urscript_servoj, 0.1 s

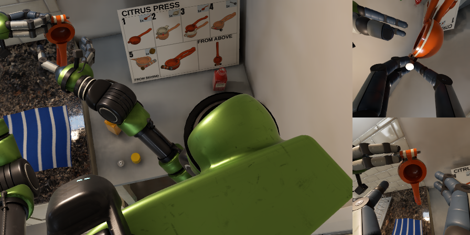R joints -15 -8 135 16 -38 102, 588 -135 461, 94 -22 -27, -30 -90 -32, 96, tips 0 -57 145, 12 56 146, -12 56 147. L joints -14 43 78 48 -79 -123, 655 -137 507, -32 -92 -24, 87 -18 -45, 4, tips 0 12 144, 12 -11 145, -12 -8 146. Torso joints 819. Base. Camera 8 -57 1347, 26 -20 -94, -61 -79 0
servoj([-0.2546, -0.1395, 2.3529, 0.2782, -0.6600, 1.7775]) # right
rq_move(61) # right
set_thumb([0.000, -0.057, 0.145]) # right
set_index([0.012, 0.056, 0.146]) # right
set_middle([-0.012, 0.056, 0.147]) # right
servoj([-0.2359, 0.7467, 1.3599, 0.8295, -1.3792, -2.1551]) # left
rq_move(247) # left
set_thumb([0.000, 0.012, 0.144]) # left
set_index([0.012, -0.011, 0.145]) # left
set_middle([-0.012, -0.008, 0.146]) # left
set_torso([0.819])
set_base([0.000, 0.000, 0.0000])

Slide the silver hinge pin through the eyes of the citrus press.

servoj([-0.2598, -0.1405, 2.3538, 0.2702, -0.6587, 1.7838]) # right
rq_move(59) # right
set_middle([-0.012, 0.056, 0.146]) # right
servoj([-0.2356, 0.7470, 1.3599, 0.8304, -1.3796, -2.1545]) # left
rq_move(255) # left
set_thumb([0.000, -0.013, 0.131]) # left
set_index([0.012, 0.011, 0.133]) # left
set_middle([-0.012, 0.011, 0.135]) # left
